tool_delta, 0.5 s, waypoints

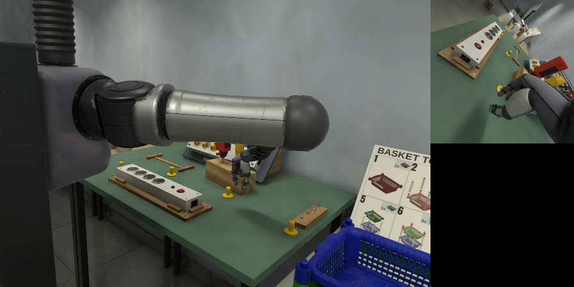R 90 341 848, 0 100 0, -55 0 83, 12, tips 12 22 105, 13 56 106, 5 37 62, -9 34 55. Base. Camera 433, 1 26 97, 100 -5 0

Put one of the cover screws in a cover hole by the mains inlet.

R447433500500500576500t500500500i500500500m500500500r500500500 B500500500
